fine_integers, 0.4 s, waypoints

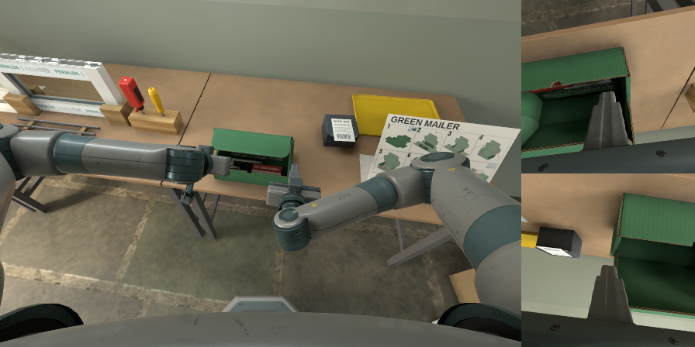R 537 -103 146, 89 -15 -43, 17 99 1, 0. L 572 128 136, 61 -11 -79, 17 98 0, 0. Base. Head 0 56. Camera 127 1 738, 55 0 -83, 0 -100 0
53725,-10302,14569,1736,20145,-1011,0,57160,12802,13650,2169,24693,-750,0,0,0,0,-13,9785

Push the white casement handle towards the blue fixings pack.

53743,-7980,13657,1730,19083,-1173,0,57072,12148,13512,2149,24719,-778,0,7,-27,-7,-14,9767
